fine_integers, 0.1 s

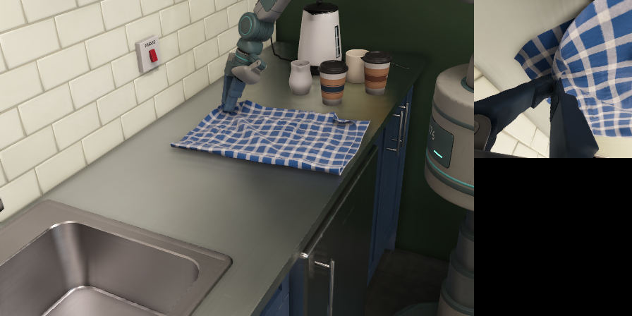R 675 -310 942, 37 2 -93, -38 92 -13, 2. Camera 649 1140 1564, 1 -88 -48, -100 2 -5
67463,-31046,94166,-5752,27085,-774,195

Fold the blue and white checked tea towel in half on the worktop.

67429,-31261,93812,-5746,27073,-837,42
